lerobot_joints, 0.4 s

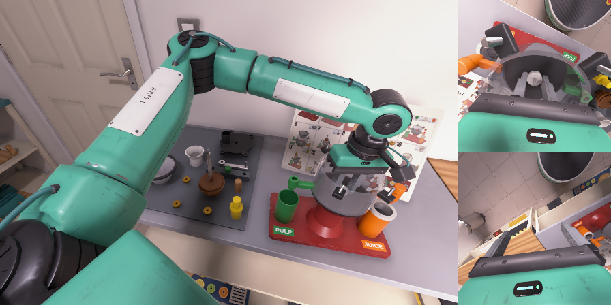R joints 7 117 24 121 -50 100 -141, 361 -390 380, 0 0 -100, 0 100 0, 110. L joints 107 20 -104 97 105 -80 109, 558 20 168, 0 0 -100, -58 82 0, 31. Torso joints 545. Base. Head 36 40. Camera 123 48 565, 62 45 -64, 59 -81 0
{"right_j1.pos": 7.2, "right_j2.pos": 116.9, "right_j3.pos": 23.9, "right_j4.pos": 121.0, "right_j5.pos": -50.4, "right_j6.pos": 99.9, "right_j7.pos": -141.3, "right_grip.pos": 100, "left_j1.pos": 107.4, "left_j2.pos": 19.9, "left_j3.pos": -103.9, "left_j4.pos": 97.5, "left_j5.pos": 105.2, "left_j6.pos": -80.5, "left_j7.pos": 109.5, "left_grip.pos": 28, "t1.pos": 544.7, "forward.pos": 0.0, "left.pos": 0.0, "turn_left.pos": 0.0, "pan.pos": 36.1, "tilt.pos": 40.0}

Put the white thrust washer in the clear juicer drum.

{"right_j1.pos": 7.2, "right_j2.pos": 116.9, "right_j3.pos": 23.8, "right_j4.pos": 121.0, "right_j5.pos": -50.4, "right_j6.pos": 99.9, "right_j7.pos": -141.3, "right_grip.pos": 100, "left_j1.pos": 107.0, "left_j2.pos": 19.9, "left_j3.pos": -104.0, "left_j4.pos": 97.6, "left_j5.pos": 104.8, "left_j6.pos": -80.1, "left_j7.pos": 109.7, "left_grip.pos": 20, "t1.pos": 544.7, "forward.pos": 0.0, "left.pos": 0.0, "turn_left.pos": 0.0, "pan.pos": 36.0, "tilt.pos": 40.0}
